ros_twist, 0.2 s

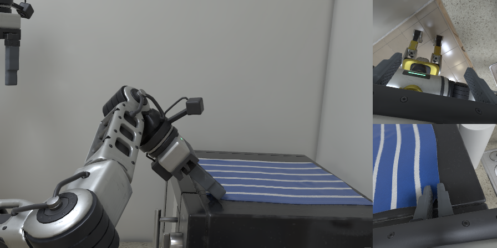R 441 -471 287, 55 -54 -64, -70 -71 0, 10. L 276 -41 443, 0 0 -100, 0 -100 0, 110. Camera -241 -927 536, 78 61 -17, 62 -78 7

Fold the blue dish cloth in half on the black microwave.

right_twist: {linear: {x: 0.013, y: 0.013, z: 0.001}, angular: {x: 0.01, y: 0.01, z: 0.00}}
right_gripper: {position: 0.005}
left_twist: {linear: {x: 0.000, y: 0.000, z: 0.000}, angular: {x: 0.00, y: 0.00, z: 0.00}}
left_gripper: {position: 0.110}
